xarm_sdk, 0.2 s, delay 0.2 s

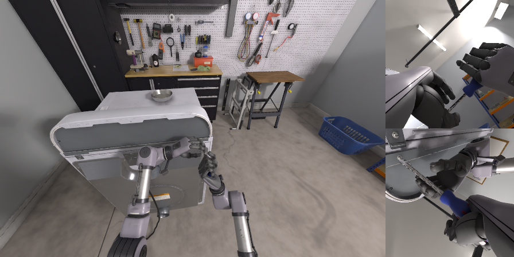R 567 -83 986, 31 -29 91, 17 96 25, 0, tips 23 62 110, 22 42 65, 5 41 64, -11 36 61, -27 36 54. L 637 -40 913, 17 -87 -46, -7 45 -89, 25, tips 15 -26 124, 22 -66 125, 5 -67 125, -13 -67 122, -32 -67 109. Base. Head 0 40. Camera 245 0 1385, 77 0 -64, 0 -100 0
right.set_servo_cartesian([566.8, -82.8, 986.3, 15.2, 20.2, -4.5])
right.set_gripper_position(0)
right.move_thumb(23.2, 62.5, 110.1)
right.move_index(21.7, 42.4, 64.7)
right.move_middle(5.0, 41.0, 64.4)
right.move_ring(-11.1, 36.3, 61.1)
right.move_little(-26.9, 36.2, 54.0)
left.set_servo_cartesian([636.7, -40.2, 912.6, -117.4, 0.7, -169.3])
left.set_gripper_position(222)
left.move_thumb(14.9, -26.4, 124.4)
left.move_index(22.2, -66.4, 125.4)
left.move_middle(5.0, -66.7, 125.3)
left.move_ring(-12.5, -66.5, 121.6)
left.move_little(-32.3, -67.4, 109.2)
base.move(0.0, 0.0, 0.0)
head.move(0.0, 40.0)

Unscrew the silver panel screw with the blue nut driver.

right.set_servo_cartesian([571.5, -85.2, 986.0, 17.8, 20.1, -2.6])
right.move_thumb(28.1, 88.7, 87.5)
right.move_index(21.6, 42.5, 57.6)
right.move_middle(5.0, 43.8, 60.7)
right.move_ring(-11.0, 39.2, 57.2)
right.move_little(-27.0, 35.5, 54.6)
left.set_servo_cartesian([634.8, -50.3, 915.6, -129.7, 1.2, -169.7])
left.set_gripper_position(179)
left.move_thumb(14.6, -28.1, 125.0)
left.move_index(22.0, -65.7, 125.5)
left.move_middle(5.0, -65.7, 125.8)
left.move_ring(-12.8, -65.9, 121.6)
left.move_little(-32.3, -67.1, 109.2)
base.move(0.2, 0.1, 0.0)
